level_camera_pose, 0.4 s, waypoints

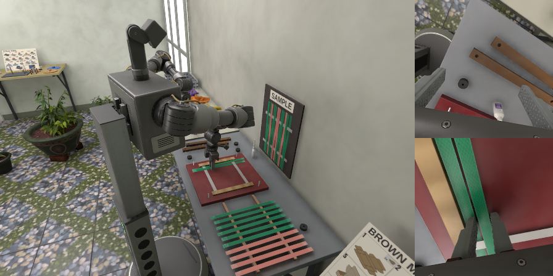R 4 874 1146, -3 100 -1, 30 0 -95, 21. L -162 732 1383, 0 100 0, 82 0 57, 110. Base. Camera 908, -1 51 86, 100 3 0
R501718536497600499530500405021 L459683596500600500582500557110 B500500500

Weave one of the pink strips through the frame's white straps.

R501716535
